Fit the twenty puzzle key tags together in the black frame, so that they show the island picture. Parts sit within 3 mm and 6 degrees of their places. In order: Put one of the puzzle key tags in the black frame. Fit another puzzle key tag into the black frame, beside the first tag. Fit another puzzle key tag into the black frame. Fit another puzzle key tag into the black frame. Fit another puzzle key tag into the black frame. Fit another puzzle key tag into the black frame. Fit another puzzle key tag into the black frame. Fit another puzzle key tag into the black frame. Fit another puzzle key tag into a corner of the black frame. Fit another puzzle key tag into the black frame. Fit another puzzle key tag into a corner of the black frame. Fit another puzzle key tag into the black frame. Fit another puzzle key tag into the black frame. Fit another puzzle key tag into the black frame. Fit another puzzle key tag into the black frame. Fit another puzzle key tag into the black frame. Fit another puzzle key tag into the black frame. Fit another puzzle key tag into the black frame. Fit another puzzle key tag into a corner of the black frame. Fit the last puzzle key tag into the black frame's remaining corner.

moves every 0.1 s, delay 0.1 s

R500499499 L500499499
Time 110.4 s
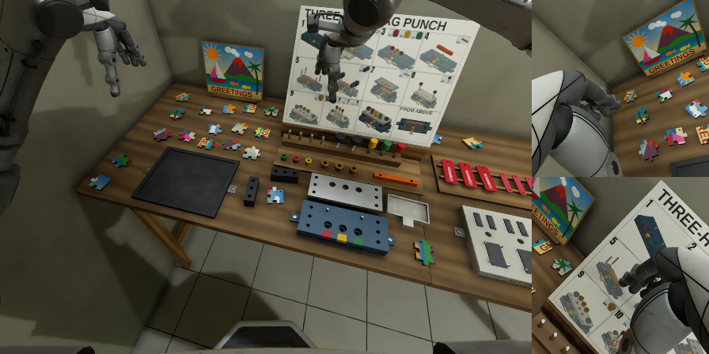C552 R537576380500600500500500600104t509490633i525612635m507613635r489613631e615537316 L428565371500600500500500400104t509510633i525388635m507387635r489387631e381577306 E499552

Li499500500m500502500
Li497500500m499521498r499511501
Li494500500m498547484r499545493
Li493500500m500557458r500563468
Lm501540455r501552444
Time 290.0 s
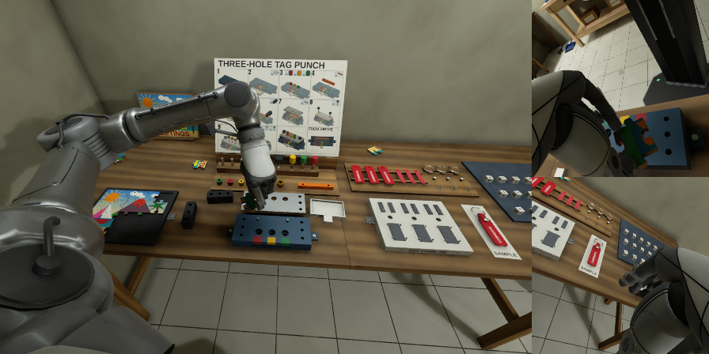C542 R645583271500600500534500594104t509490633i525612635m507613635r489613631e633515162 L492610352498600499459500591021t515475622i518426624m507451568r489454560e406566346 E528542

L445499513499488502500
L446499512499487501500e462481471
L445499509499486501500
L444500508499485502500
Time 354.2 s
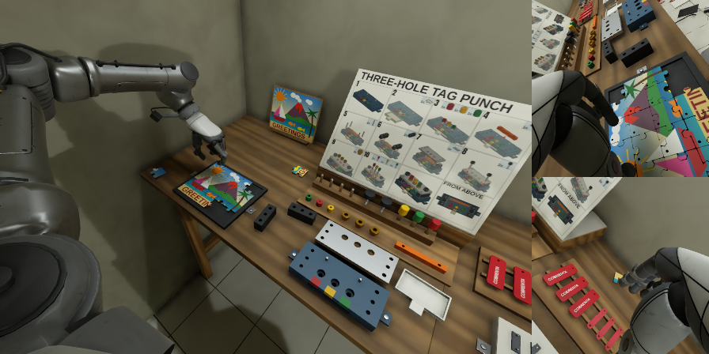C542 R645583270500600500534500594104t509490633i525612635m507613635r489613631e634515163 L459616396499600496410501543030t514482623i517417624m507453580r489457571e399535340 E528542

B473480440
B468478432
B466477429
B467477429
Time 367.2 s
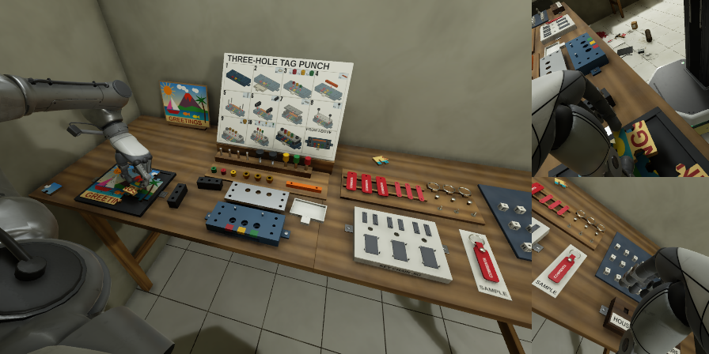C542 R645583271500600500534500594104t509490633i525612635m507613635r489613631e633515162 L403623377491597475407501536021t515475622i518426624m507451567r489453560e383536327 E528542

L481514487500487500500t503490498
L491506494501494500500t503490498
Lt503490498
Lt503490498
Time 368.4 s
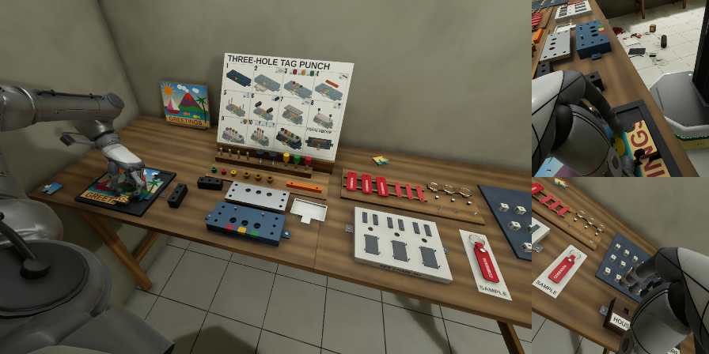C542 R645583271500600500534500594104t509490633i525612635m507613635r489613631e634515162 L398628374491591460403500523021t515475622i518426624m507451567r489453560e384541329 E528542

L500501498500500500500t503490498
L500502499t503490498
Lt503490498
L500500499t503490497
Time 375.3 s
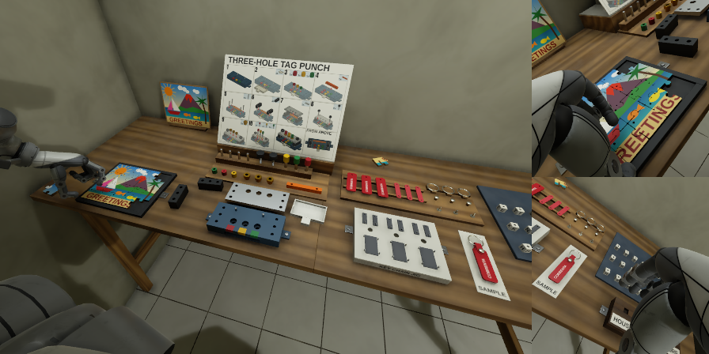C542 R645584271500600500534500594104t509490633i525612635m507613635r489613631e634515163 L370623373520597484437500422030t514482622i516417623m507453580r489456571e356558279 E528542

L477500498501461500500e496522460
L480501499501461500500e500533463
L481501499500461500500e503536469
L483500500500461501500e503525478
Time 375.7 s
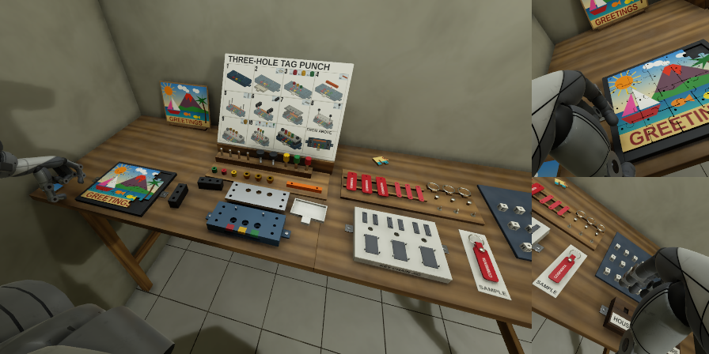C542 R645583271500600500534500594104t509490633i525612635m507613635r489613631e634515163 L361622373526597495482500402030t514482622i516417623m507453580r489456571e354564263 E528542

L485501500500461501500e503518485
L488501501501461501500e505522491
L489501501501460501500
L491501502500461501500
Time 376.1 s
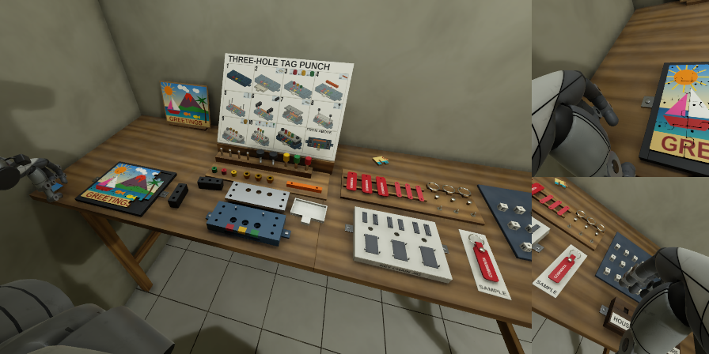C542 R645583271500600500534500594104t509490633i525612635m507613635r489613631e634515163 L352622374523597511544500410030t514482622i516417623m507453580r489456571e355574256 E528542

L492501503500461501500
L493501503500461501500
L494501503500460500500e507516530
L495501504499460500500e507511536
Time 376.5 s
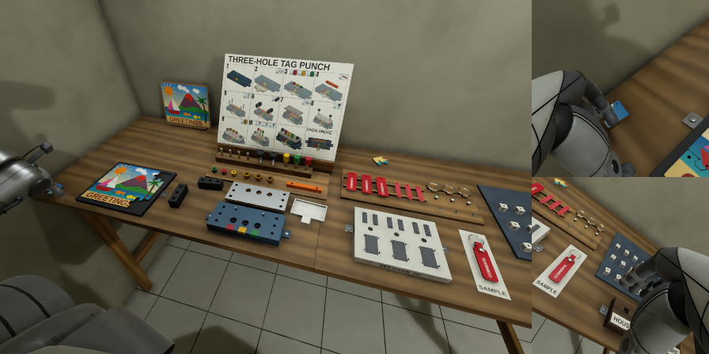C542 R645583271500600500534500594104t509490633i525612635m507613635r489613631e634515163 L347623375513597523586500449030t514482622i516417623m507453580r489456571e358584261 E528542

L496501504499461501500e506502541
L498501504499461501500e508501544
L498500505499461501500e512504547
L499499505499461500500e517509550
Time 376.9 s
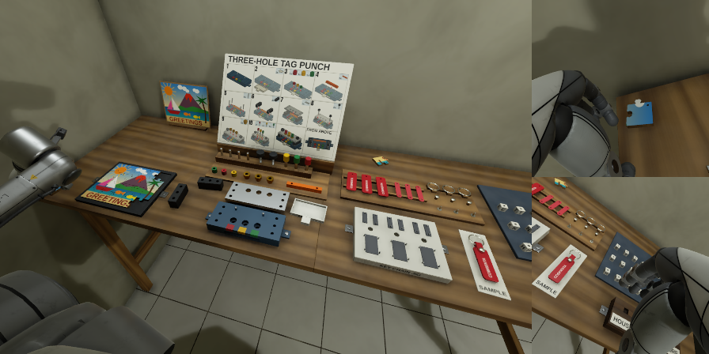C542 R645583271500600500534500594104t509490633i525612635m507613635r489613631e634515163 L344623377499596527600500503030t514482622i516417623m507453580r489456571e361587276 E528542

L500499506499461500500e520508551
L502500507499461500500e511482549
L503499507499463500500e502452546
L501497504499468501500e502450538
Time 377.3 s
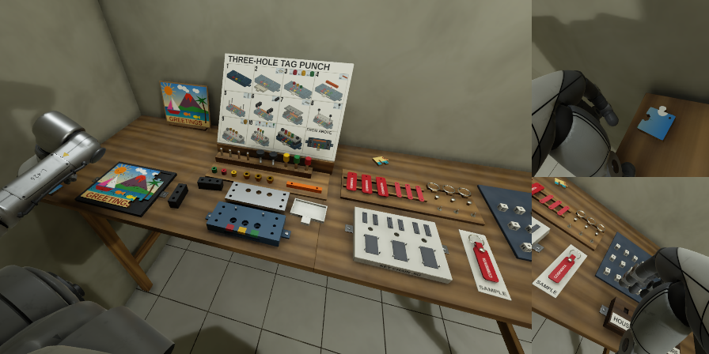C542 R645583271500600500534500594104t509490633i525612635m507613635r489613631e634515163 L343624379488596523586499550030t514482622i516417623m507453580r489456571e367587295 E528542

L500496501499475500500e505462528
L500497500500486499500e504480517
L500497500500495499500
hold
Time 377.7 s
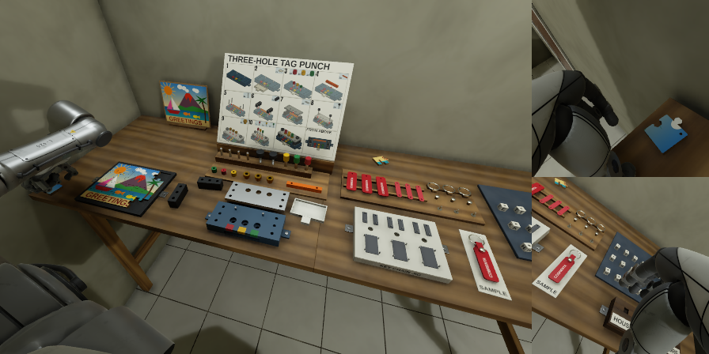C542 R645583271500600500534500594104t509490633i525612635m507613635r489613631e634515162 L343623380478597515557500582030t514482622i516417623m507453580r489456571e368570306 E528542

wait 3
L501499499
hold
L501499499
hold
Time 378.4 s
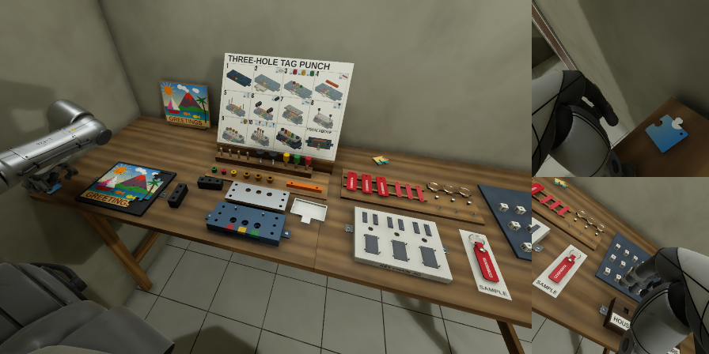C542 R645583271500600500534500594104t509490633i525612635m507613635r489613631e634515163 L343623380479597514557500582030t514482622i516417623m507453580r489456571e368570307 E528542

hold
L491504503500495500500
L481510508500489500500
L476514510500486500500
L477515509500487501500
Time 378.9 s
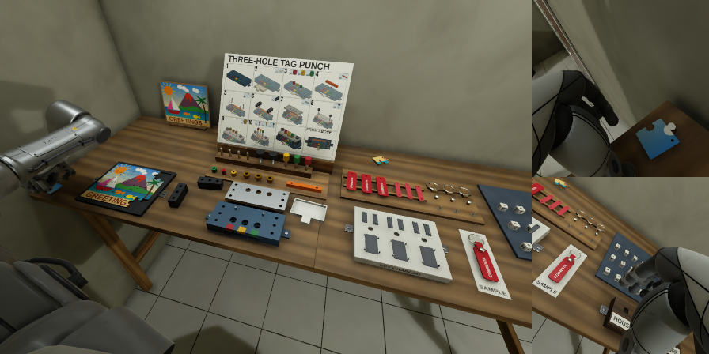C542 R645583271500600500534500594104t509490633i525612635m507613635r489613631e634515163 L339625382478597513550500586030t514482622i516417623m507453580r489456571e371572311 E528542

L485513505501491501500
L494511501501496501500
L498507499
L500504498
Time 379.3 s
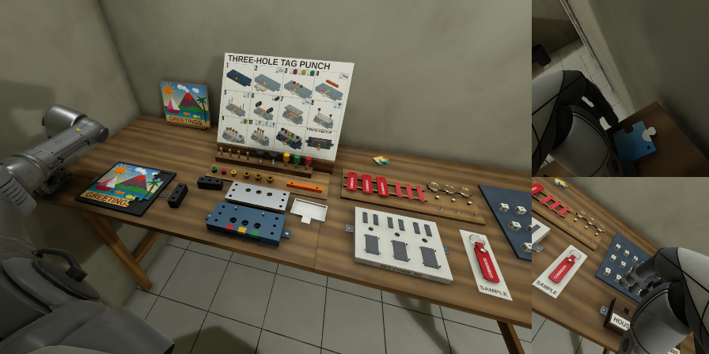C542 R645583271500600500534500594104t509490633i525612635m507613635r489613631e634515162 L333632385477597510538500592030t514482622i516417623m507453580r489456571e378576319 E528542

L501502499
hold
L500499499
Lt500498500i500502500
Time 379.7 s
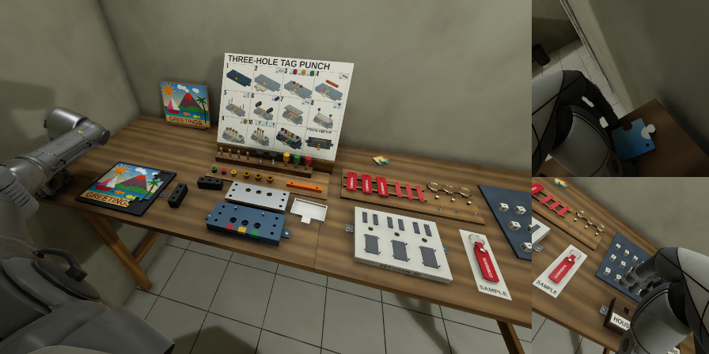C542 R645583271500600500534500594104t509490633i525612635m507613635r489613631e634515162 L333633385476597510539500592030t514482622i516417623m507453580r489456571e379577319 E528542

Lt501494500i501505500
Lt501495500
Li501505500
Li500505500
Lt500496500i500505500
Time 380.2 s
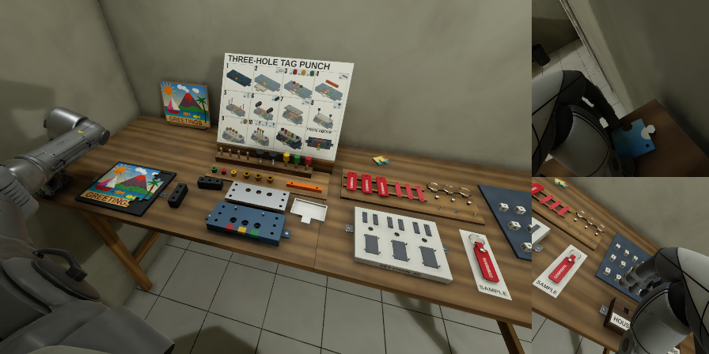C542 R645583271500600500534500594104t509490633i525612635m507613635r489613631e634515162 L333633385476597510539500592023t515477622i517423623m507453580r489456571e379577319 E528542

Li499500500
Lt500498499i500502499
L500499499t500497499i501505498m500500498r500500498
L500496499t500497499m500500496r500500497
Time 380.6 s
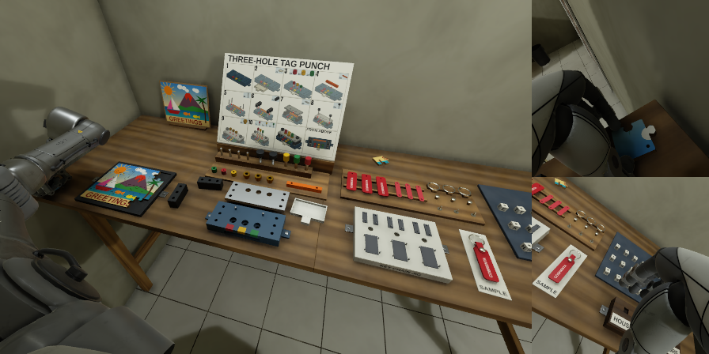C542 R645583271500600500534500594104t509490633i525612635m507613635r489613631e634515162 L333633385476597510539500592020t515475622i517425624m507453580r489456571e379577320 E528542

L500493499t500495499i501506499r500500497
L500488499t500494499i501507499m500500497r500500497
L501484499t500495499i500505499m500500497r500500497
L501484498t500495499m500500497r500500497
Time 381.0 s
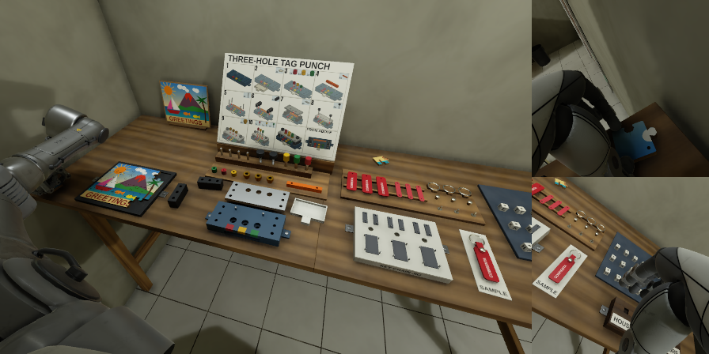C542 R645583271500600500534500594104t509490633i525612635m507613635r489613631e634515162 L333631385476597510539500592020t515476622i518426624m507453576r489456568e378576319 E528542

L500486498t500495499m500500497r500500497
Lt500495499m500500497r500499498
L500496499
hold
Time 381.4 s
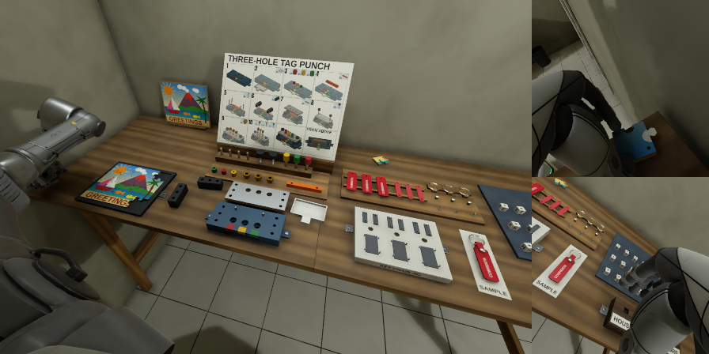C542 R645583271500600500534500594104t509490633i525612635m507613635r489613631e634515163 L333626385476597510539500592020t515476622i517426624m507453572r489456564e377574319 E528542

Lt500495499m500499499r500499499
hold
hold
hold
L500499498
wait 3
L505498499500512500500
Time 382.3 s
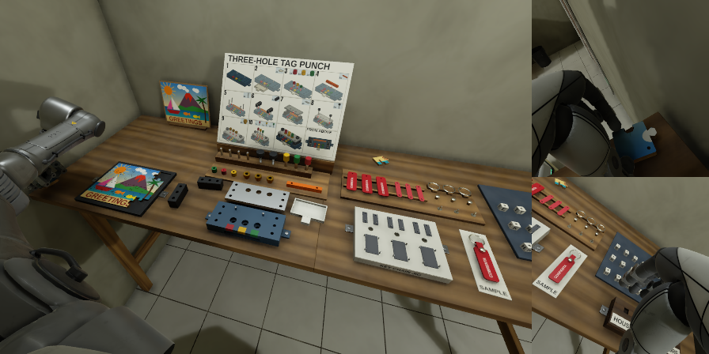C542 R645583271500600500534500594104t509490633i525612635m507613635r489613631e634515162 L333626385476597510539500592021t515476622i517426624m507452570r489455563e377574319 E528542

L511498500500524500500e479490473
L515498499501533501500t500495499i501505498e473483466
L517498499501537500500t500494499i501506498m500500499r500500499e474478464
L519499500500539500500t500493498i501507497r500499498e477476464
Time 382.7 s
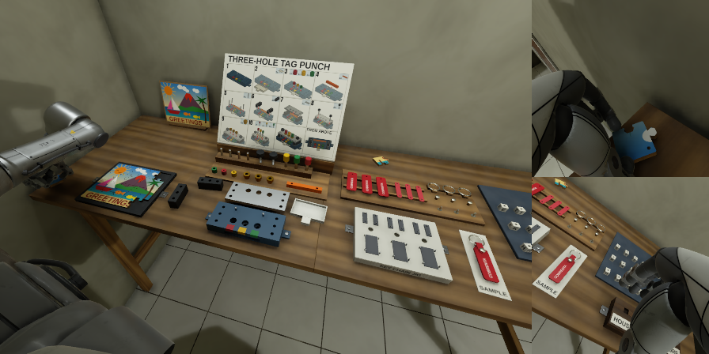C542 R645583271500600500534500594104t509490633i525612635m507613635r489613631e634515162 L337626385480596518568501573021t515476622i517426624m507452570r489455563e370570309 E528542

L519499501500539500500t500492498i501508497m500500498
L518499501500540499500t500490498i501509497
L517498501501540499500t501489498i502510496
L517498502501540499500t501489498r500500499
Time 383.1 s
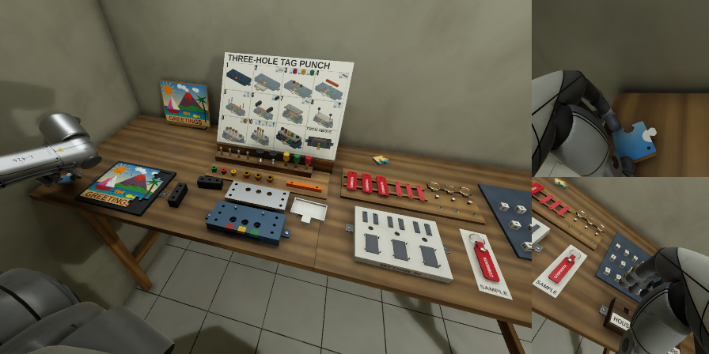C542 R645582271500600500534500594104t509490633i525612635m507613635r489613631e634515163 L345625386493597525597501524021t515476622i517426624m507452568r489454561e361560295 E528542

L517499502501540499500t501490497e489495466
L517499502501540499500t500490497e491497470
L516498502501539500500t500490497e493499472
L516498503502539500500t500490497e494497474
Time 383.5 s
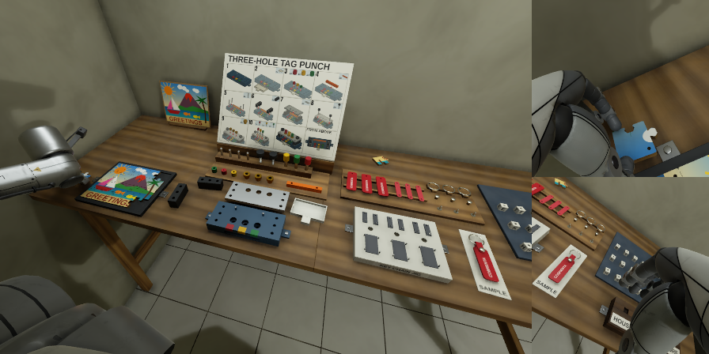C542 R645583271500600500534500594104t509490633i525612635m507613635r489613631e634516163 L354626388508597525595500468021t515476622i518426624m507452568r489454560e356558282 E528542

L516499503502540499500t500490497e495502478
L517499503501540499500t501490498e497508483
L516497504501539499500t501490498e499509489
L516498504501539499500t501489498e500502498
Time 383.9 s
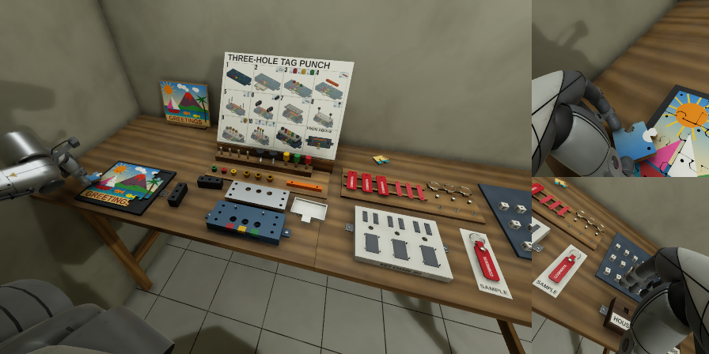C542 R645582271500600500534500594104t509490633i525612635m507613635r489613631e634516163 L362625389521596516562500422021t515476622i518426624m507452568r489454560e354558274 E528542

L516499504501539498500t501489497e501500506
L517498504501540498500t501489497e503496515
Re500500500 L517497505501540499500e505500522
L518498505501539499500e507513527
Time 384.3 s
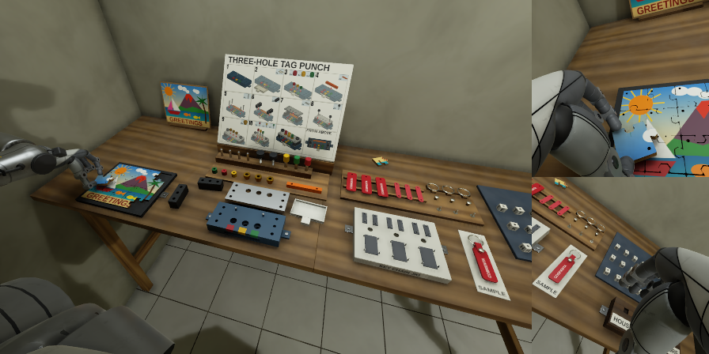C542 R645584271500600500534500594104t509490633i525612635m507613635r489613631e634516163 L369627390528596503510500401021t515476622i518426624m507452568r489454560e355560276 E528542

L519498505500539499500
L520496505500540499500
L520498504500540498500
L521498504500540498500
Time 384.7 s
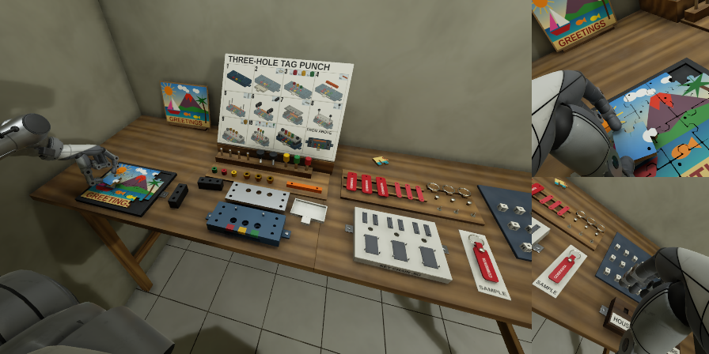C542 R645583271500600500534500594104t509490633i525612635m507613635r489613631e634515163 L377626391525596488455500411021t515476622i518426624m507452568r489454560e359566288 E528542

L521497504500540499500
L521497504499540500500
L521498503499540500500e533504555
L521498503499540500500e537502553
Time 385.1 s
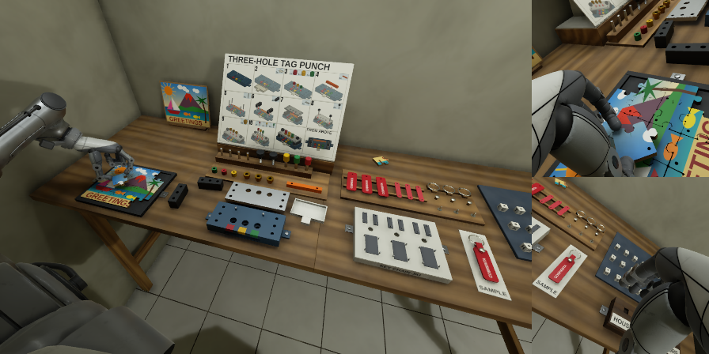C542 R645583271500600500534500594104t509490633i525612635m507613635r489613631e634515163 L384626392517596477418501443021t515476622i518426624m507452568r489454560e369572308 E528542

L521497503499540500500
L522497502499540500500
L523498502499540500500e540492543
L522498502499539500500e537483538
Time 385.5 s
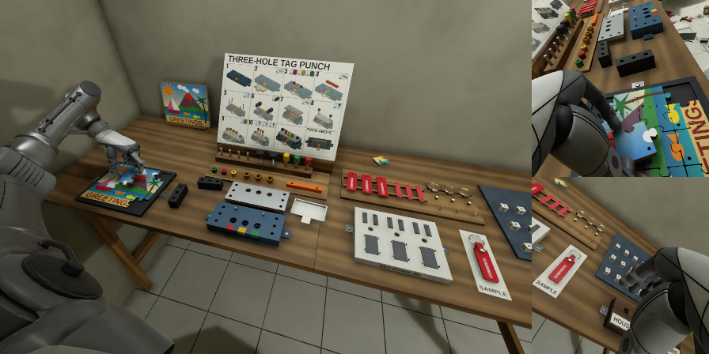C542 R645583271500600500534500594104t509490633i525612635m507613635r489613631e634515162 L393626393500596471400501505021t515476622i518426624m507452568r489454560e384573327 E528542

L521496502499539501500e533475532
L521497501499540501500e531474528
L520497500499539501500e527474523
L520497500499538500500e522480516
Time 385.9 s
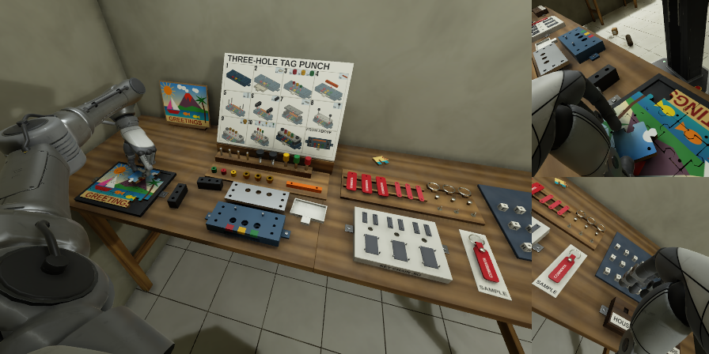C542 R645583271500600500534500594104t509490633i525612635m507613635r489613631e633515162 L401626394483595475419501558021t515476622i518426624m507452568r489454560e397564340 E528542

L519498500500537500500e516486512
L518500499500535501500e511491508
L517500499500534501500e509492507
L516501499499532501500e510491507
